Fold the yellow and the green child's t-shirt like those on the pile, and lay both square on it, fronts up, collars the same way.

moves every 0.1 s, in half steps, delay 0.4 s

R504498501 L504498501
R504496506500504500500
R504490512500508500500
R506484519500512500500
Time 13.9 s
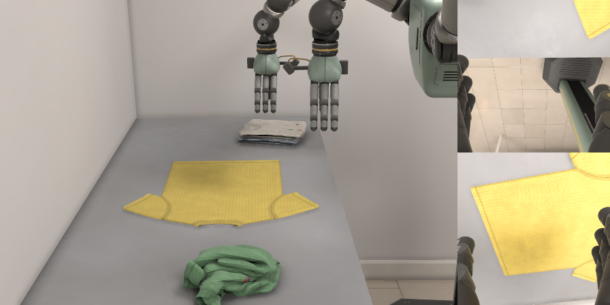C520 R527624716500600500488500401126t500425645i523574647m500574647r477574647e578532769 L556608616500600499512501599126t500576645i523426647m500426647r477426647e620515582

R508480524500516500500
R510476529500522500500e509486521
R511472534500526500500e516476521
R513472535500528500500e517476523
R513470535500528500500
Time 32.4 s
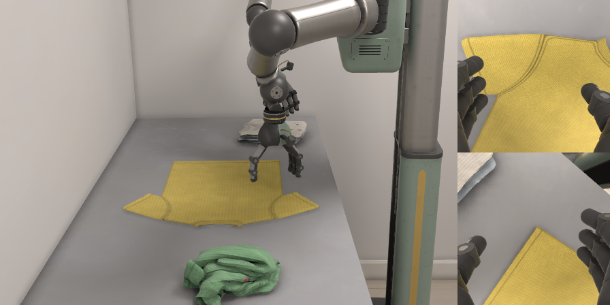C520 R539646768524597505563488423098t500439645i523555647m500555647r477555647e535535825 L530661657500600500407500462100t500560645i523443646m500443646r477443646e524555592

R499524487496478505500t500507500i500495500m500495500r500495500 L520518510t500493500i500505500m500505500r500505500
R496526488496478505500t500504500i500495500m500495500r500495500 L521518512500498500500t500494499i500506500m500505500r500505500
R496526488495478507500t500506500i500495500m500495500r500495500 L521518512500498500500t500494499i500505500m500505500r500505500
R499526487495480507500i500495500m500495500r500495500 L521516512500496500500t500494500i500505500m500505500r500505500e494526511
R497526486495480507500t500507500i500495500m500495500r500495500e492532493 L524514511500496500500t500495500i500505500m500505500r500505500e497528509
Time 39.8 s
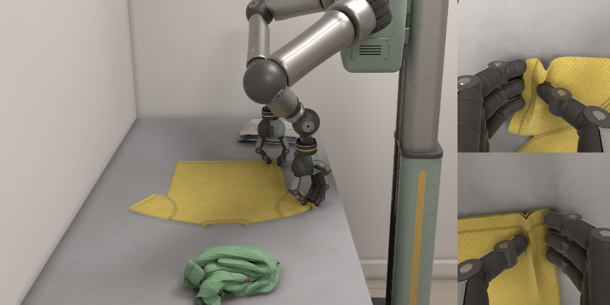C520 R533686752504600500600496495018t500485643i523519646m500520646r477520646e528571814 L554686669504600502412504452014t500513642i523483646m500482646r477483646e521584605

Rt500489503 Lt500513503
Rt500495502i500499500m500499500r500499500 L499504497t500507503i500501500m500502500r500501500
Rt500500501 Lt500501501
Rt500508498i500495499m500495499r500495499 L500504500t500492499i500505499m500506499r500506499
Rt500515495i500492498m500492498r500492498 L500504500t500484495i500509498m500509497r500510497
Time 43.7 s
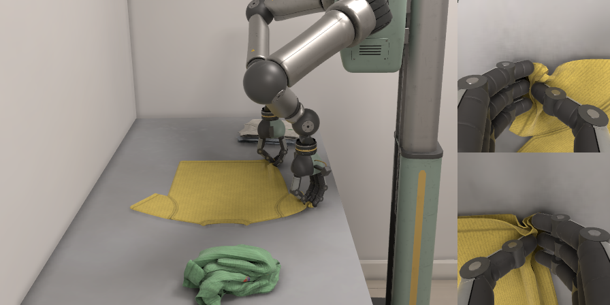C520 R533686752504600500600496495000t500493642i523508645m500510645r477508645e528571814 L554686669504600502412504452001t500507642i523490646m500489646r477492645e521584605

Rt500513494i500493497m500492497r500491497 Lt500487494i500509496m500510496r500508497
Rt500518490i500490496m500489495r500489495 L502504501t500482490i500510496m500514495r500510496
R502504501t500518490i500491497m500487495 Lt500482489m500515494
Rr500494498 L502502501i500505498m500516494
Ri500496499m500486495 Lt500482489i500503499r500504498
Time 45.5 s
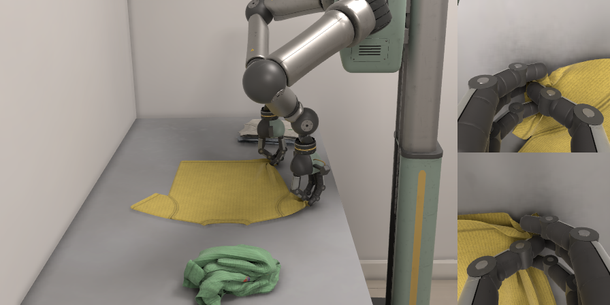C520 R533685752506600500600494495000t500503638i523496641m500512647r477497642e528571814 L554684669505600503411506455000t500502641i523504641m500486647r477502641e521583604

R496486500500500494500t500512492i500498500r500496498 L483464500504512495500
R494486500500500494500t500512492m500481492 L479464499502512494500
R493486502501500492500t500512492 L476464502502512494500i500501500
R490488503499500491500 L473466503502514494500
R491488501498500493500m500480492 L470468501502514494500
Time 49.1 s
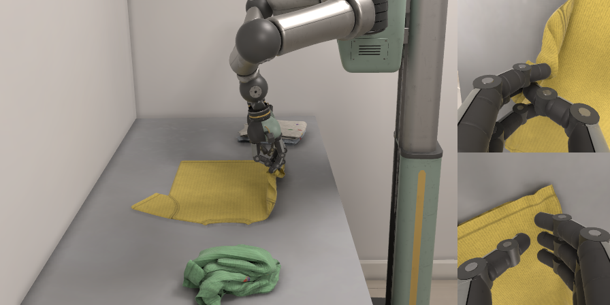C520 R530675751521598494588479458009t500486644i523511646m500512647r477511646e529568817 L529660670521598505403521489000t500498640i523507641m500484648r477507640e518559600

R517500494503532503500t500498500i500502500m500502500r500502500
R517500494505530504500t500495500i500505500m500505500r500505500e502506501
R515502495505530504500t500498500i500502500m500502500r500502500e501506498
R515504495503532503500t500495500i500505500m500505500r500505500e504508501
R517504496503532503500t500498500i500502500m500502500r500502500
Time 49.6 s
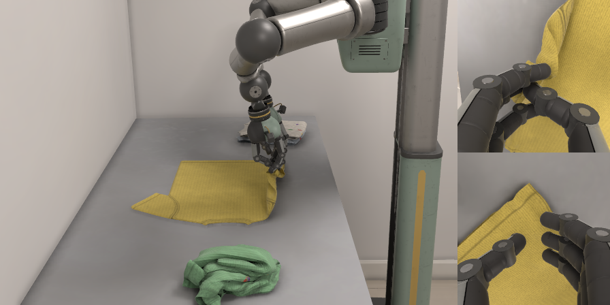C520 R533676749515598491572483432018t500481645i523517646m500517646r477517646e532571820 L529660670521598505403521489000t500498640i523507641m500484648r477507640e518559600

R514506497503532503500t500495500i500505500m500505500r500505500
R514506497503530503500t500498500i500502500m500502500r500502500
R514508497505530504500t500495500i500504500m500504500r500505500
R512510496505532504500t500498500i500502500m500501500r500502500
R510510495503532503500t500495500i500504500m500504500r500504500
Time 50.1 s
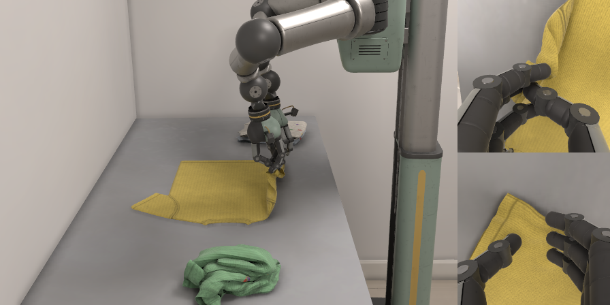C520 R537677748510599491549488414028t500477645i523522646m500522646r477522646e533573820 L529660670521598505403521489000t500498640i523507641m500484648r477507640e518559600

R510510497503530503500t500498500i500502500m500502500r500501500
R507512498505530504500t500495500i500504500m500505500r500504500
R504512500505530504500t500498500i500502500m500502500r500502500
R504510500503526503500t500496500i500504500m500504500r500505500
R504508500501522503500t500499500i500502500m500501500r500502500
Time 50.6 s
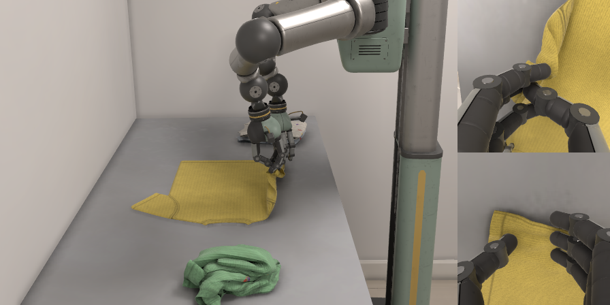C520 R539680747504600493521492403037t500472645i523526647m500526647r477526647e533578819 L529660670521598505403521489000t500498640i523507641m500484648r477507640e518559600

R503508499501516503500t500496500i500504500m500504500r500504500
R502506501502512501500
R502502501502508501500
hold
hold
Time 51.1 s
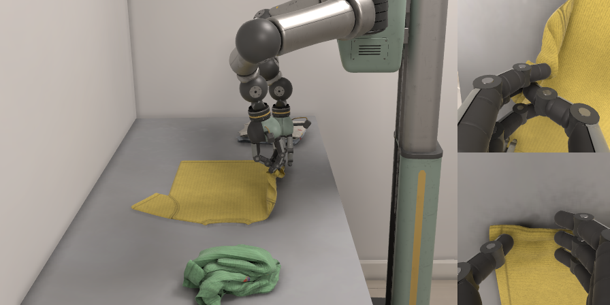C520 R540683746500600495499495400044t500468645i523531647m500530647r477531647e534582818 L529660670521598505403521489000t500498640i523507641m500484648r477507640e518559600

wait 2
R502500501
R502502501
R502504501
R502504501
R502504501
R503504499
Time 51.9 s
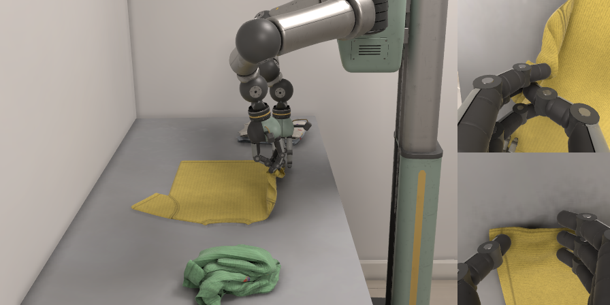C520 R540684746500600496495496400049t500466645i523533647m500533647r477533647e534582817 L529660670521598505403521489000t500498640i523507641m500484648r477507640e518559600

R503504499
R502504501
R502504501
hold
Rt500499501
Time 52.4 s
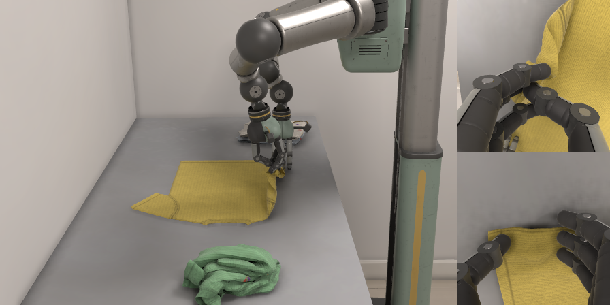C520 R540685746500600496495496400049t500466645i523533647m500533647r477533647e534583817 L529660670521598505403521489000t500498640i523507641m500484648r477507640e518559600

hold
hold
hold
R502504501500500500500t500498501
hold
R502502501502500501500
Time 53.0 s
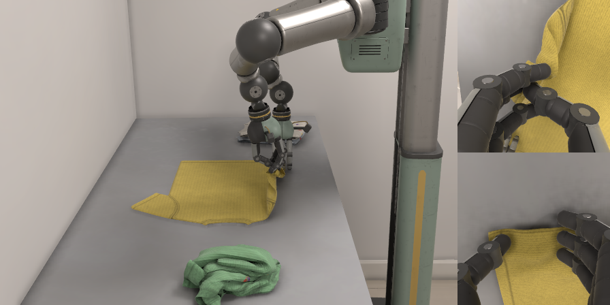C520 R540685746500600497495497400049t500466645i523533647m500533647r477533647e534583816 L529660670521598505403521489000t500498640i523507641m500484648r477507640e518559600

Rt500502500i500498500m500498500r500498500
R501504503500500500500t500505499
Rt500510498i500495499m500495499r500495499
Rt500514497i500493499m500493499r500493499
Rt500512497i500493499m500493499r500493499
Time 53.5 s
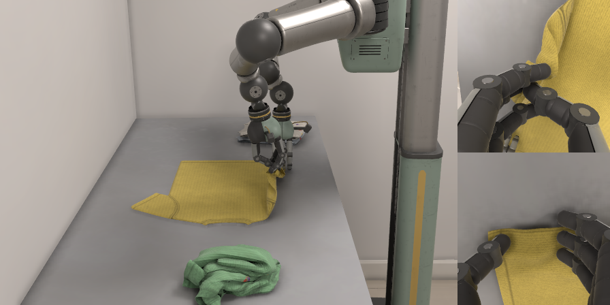C520 R540685746500600498495498400049t500466645i523532647m500532647r477532647e533584815 L529660670521598505403521489000t500498640i523507641m500484648r477507640e518559600

Rt500509498i500494499m500494499r500493499
R504502501t500504500i500496500m500495500r500495500
R504502501t500500501m500497500r500497500
Rt500498502r500499501
R501504503t500497502m500499501
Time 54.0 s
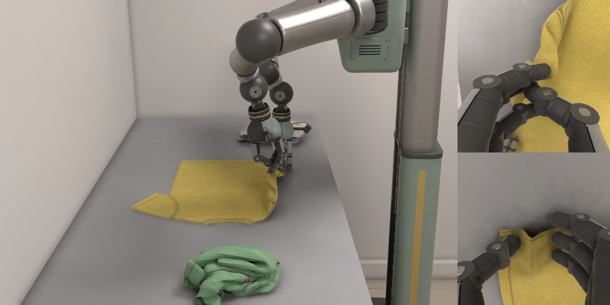C520 R540686746500600498495498400028t500479642i523524645m500525645r477525645e533584815 L529660670521598505403521489000t500498640i523507641m500484648r477507640e518559600

Ri500500501
hold
R503504503t500497501
Rt500496501i500501500m500501500r500501500
Rt500494501i500503500m500503500r500503500
Rt500493502r500504501
Rt500493502i500503500m500503501
R501502503t500493502m500503501r500503501
Rt500497501i500499500m500499500r500500501
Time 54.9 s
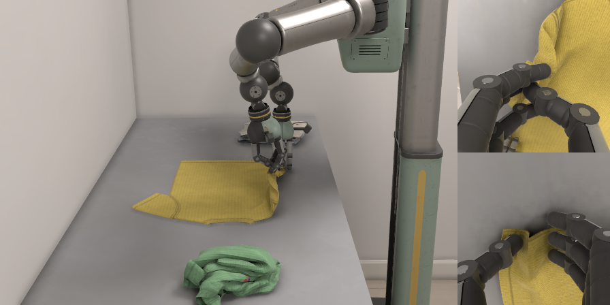C520 R540685746500600498495498400027t500479643i523523647m500523646r477523646e533584815 L529660670521598505403521489000t500498640i523507641m500484648r477507640e518559600

R502504501t500502500i500498500r500499500
Rt500507498i500495499m500496499r500496499
Rt500511497i500494499m500494499r500494499
Rt500511497i500494499m500494499r500494499
Rt500509498i500495499m500495499r500494499
Rt500506499i500495499m500495499r500495499
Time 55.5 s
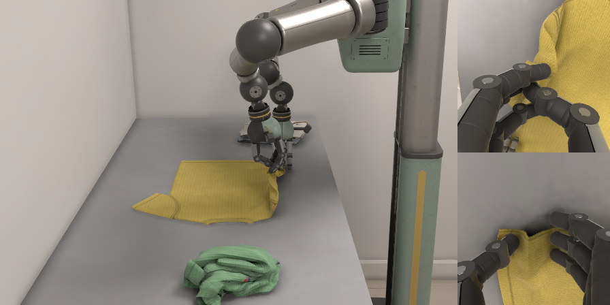C520 R540685746500600498495498400030t500477644i523524646m500524646r477524646e533584815 L529660670521598505403521489000t500498640i523507641m500484648r477507640e518559600

R503502503t500505499i500496499m500495499r500495499 Lm500524491
Ri500497500m500496500
R501504503t500501500r500498500 Lt500486491
Rt500498502i500500501m500499501r500499501
Rt500496503i500501501m500500501r500500501
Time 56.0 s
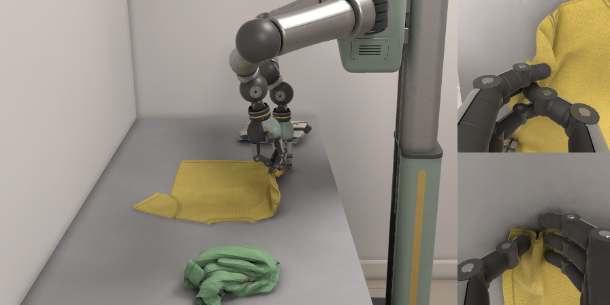C520 R540686746500600498495498400011t500489641i523516645m500517645r477517645e533584815 L529660670521598505403521489000t500498640i523507641m500484649r477507640e518559600

Rt500499502i500499500m500499501r500499501
Rt500501500
Rt500500501 Lt500485490
Rt500498501
Ri500500501m500500501r500500501
Rt500497502i500501501
Lr500501500
Rt500499501i500499500m500499500r500499500
R502504505t500503499i500497499m500497500r500497500
Rt500507497i500494498m500495499r500495499
R503502503t500508496m500494498r500494498 Li500501500
Ri500496499r500495499
Rt500505498
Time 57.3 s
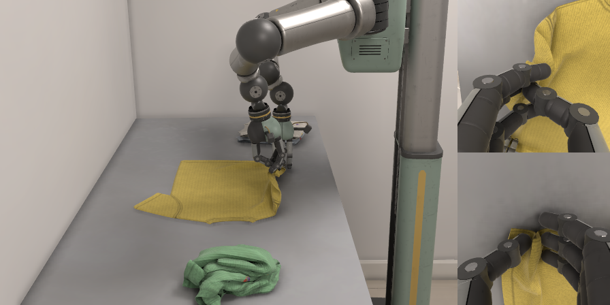C520 R540686746500600498495498400009t500489643i523514646m500515646r477514646e533584815 L529660670521598505403521489000t500498640i523507641m500484649r477508640e518559600

R501502503m500495499
Ri500499500 Lm500525490
Rt500505499i500499500m500494499
Rr500498500
Ri500499500
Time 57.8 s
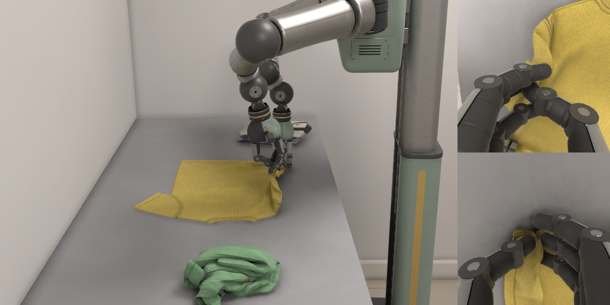C520 R540686746500600498495498400002t500494642i523508644m500513646r477509645e533584815 L529660670521598505403521489000t500498640i523508641m500484649r477508640e518559600

Rt500506498i500498500m500493499
Rr500498499
Rm500492498r500497499
Ri500499500
Rt500507497i500499500
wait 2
R501502503
R501498503501500498500
R501494503502500494500m500491498
R499490502502500494500i500499500
R498484499500500494500r500498500
R497482501501500492500
R495480502501500492500t500507497
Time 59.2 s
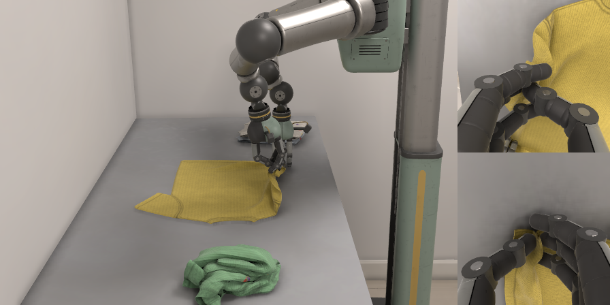C520 R540685746501600498495498400002t500495642i523505644m500514647r477506645e533583815 L529660670521598505403521489000t500498640i523508641m500484649r477508640e518559600

R491478501499498491500m500490497r500498499
R489480502500498489500i500499500
R487480501500500489500r500498499
R485480501501500492500
R486482503501500492500t500508497e486472493
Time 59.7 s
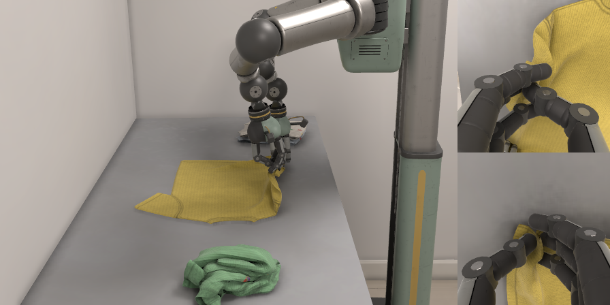C520 R539681746508600498495499400001t500495642i523504644m500514647r477506645e531580815 L529660670521598505403521489000t500498640i523508641m500484649r477508640e518559600

R484482503500500489500e483466489 L497498501500502500500
R480484501500500489500m500489496r500498499e486474491 L493496502501504498500
R478484502502500490500t500508496e487478489 L486492503501504498500
R477486504501500492500i500499500r500497500 L482490504501506496500
R480488503499498491500r500498500 L475492504503508497500
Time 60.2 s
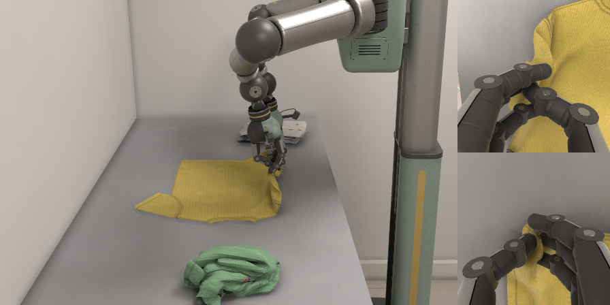C520 R535676747518598498496499400001t500495643i523503644m500514648r477505645e528574814 L529660670521598505403521489000t500498640i523508641m500484649r477508640e518559600

R478490502500498489500e489484485 L470496506503510497500
R476490502502500490500m500488496e484476479 L466498506502512494500
R475492504501500492500e483478477 L464498506502512494500
R475494504499500491500e486484480 L464500506504512495500
R475496504500500489500 L466504505503512497500
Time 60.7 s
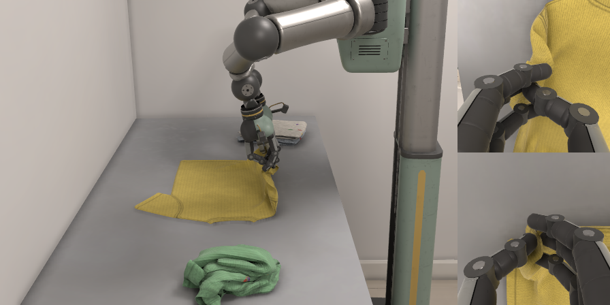C520 R528672747527596498497499400001t500495643i523503644m500514648r477503645e526569811 L523658670524597506403524495000t500498640i523508641m500484649r477508640e516558601

R478498502500500489500 L466506505501512496500
R478500502501500492500e487494472 L466508505502512494500
R477502504501498492500e485490467 L466512505502512494500
R478504502499498491500e487488467 L466514505503512497500
R478506502500500489500 L466516505503510497500
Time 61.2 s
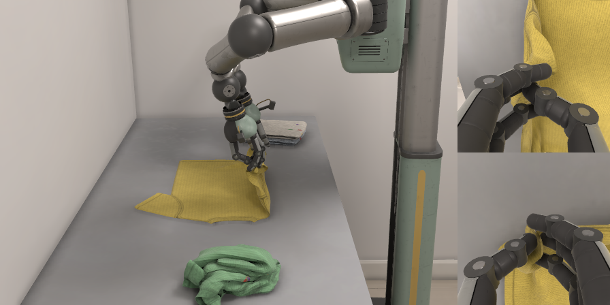C520 R521670748536593498497500400001t500495643i523502644m500514648r477503645e522565806 L513659672529595505405529507000t500497640i523508641m500484649r477508640e513557607

R480506503502500490500 L469516503501510496500
R482508504501500492500 L471518504501512496500
R483510504499500491500 L473520505504512495500
R486512503499500491500 L474522505504512495500
R487514501501498492500 L475524504501512496500
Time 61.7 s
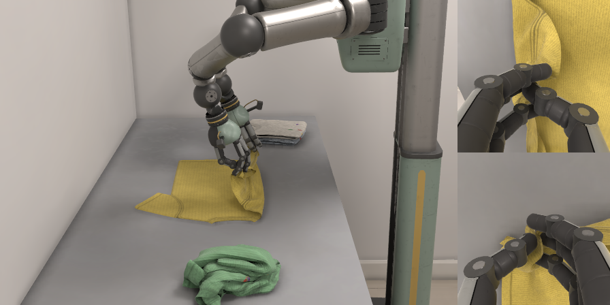C520 R515672749545589499497500400001t500495643i523502644m500514648r477503645e519564797 L503663673535594504407533518000t500497640i523508641m500484649r477508640e508559615

R489516502502498490500 L477526504501510496500
R489516500502500490500 L480528503503510497500
R491516501501500492500 L482528504503512497500
R495516502501500492500 L484528503501512496500
R499514502498500493500 L488528504501510496500
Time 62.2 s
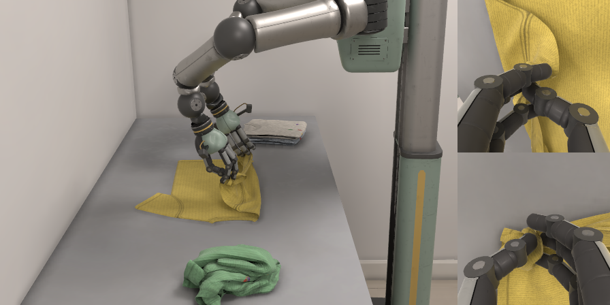C520 R510675749553585499498500400001t500495643i523502644m500514648r477503644e517568787 L495669674540592502412537529000t500497640i523508641m500484649r477508640e504562625

R499512502500500496500 L490526503501508496500
R501510503501500496500e498510461 L495520502501508496500
R502508501500500496500e499506463 L497514503503506499500
R502504501 L500510500
L502502501500502500500
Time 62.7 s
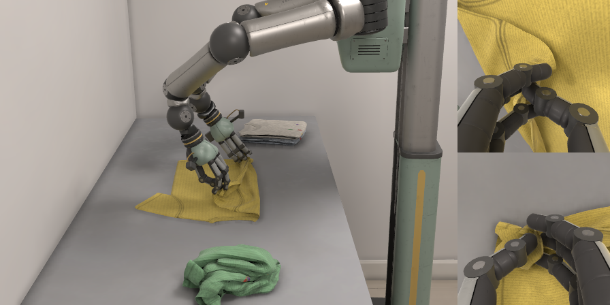C520 R508680749560580499498500400001t500495643i523502644m500514648r477503644e516573776 L490678674544590500417540539000t500497640i523508641m500484649r477508640e502567636

hold
Rr500499500
hold
Ri500499500
hold
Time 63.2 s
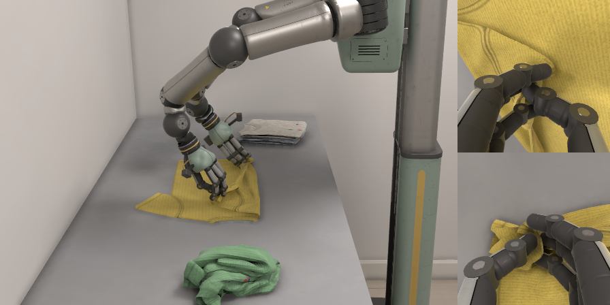C520 R508681749562579499498500400001t500495643i523502644m500514648r477503644e516574773 L489681674545589499420541543000t500497640i523508641m500484649r477508640e502569639

R506498502t500509496
hold
R506498502
hold
Rm500487496
hold
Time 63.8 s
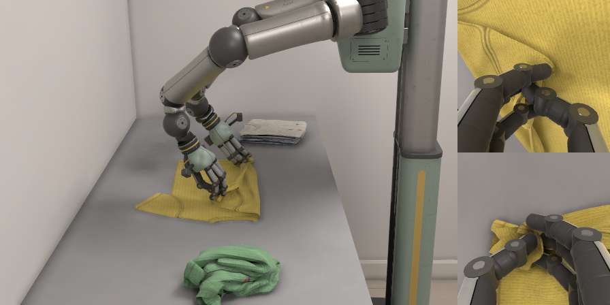C520 R508681749561579499498500400001t500495643i523502644m500514648r477502644e516574773 L489681675545589499420541543000t500497640i523508641m500484649r477508640e502569639

hold
R506496502r500499500 L504494500500498500500
R506492502500498504500 L509488499499496502500
R507488503502500507500 L511482500497494503500
R510486502501500509500 L513478499497492503500
R512484502498500510500r500499499 L515474499496492505500
R515482501498500510500 L517472500498490506500
